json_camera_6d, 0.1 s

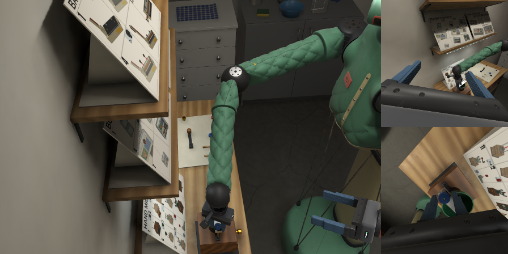R 105 379 1425, 5 69 72, -91 -26 31, 35. L 326 198 917, -86 -19 47, 51 -35 79, 110. Base. Camera 1495, -5 -70 -72
{"right": {"position": [0.105, 0.379, 1.425], "rotation": [-0.400, 0.673, -0.622, -0.915, -0.255, 0.313], "gripper": 0.035}, "left": {"position": [0.326, 0.198, 0.917], "rotation": [-0.012, -0.918, -0.397, 0.509, -0.347, 0.788], "gripper": 0.110}, "base": [0.000, 0.000, 0.000]}

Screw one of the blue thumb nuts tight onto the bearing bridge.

{"right": {"position": [0.105, 0.380, 1.426], "rotation": [-0.402, 0.673, -0.621, -0.914, -0.256, 0.313], "gripper": 0.000}, "left": {"position": [0.326, 0.198, 0.916], "rotation": [-0.012, -0.917, -0.398, 0.509, -0.348, 0.788], "gripper": 0.110}, "base": [0.000, 0.000, 0.000]}
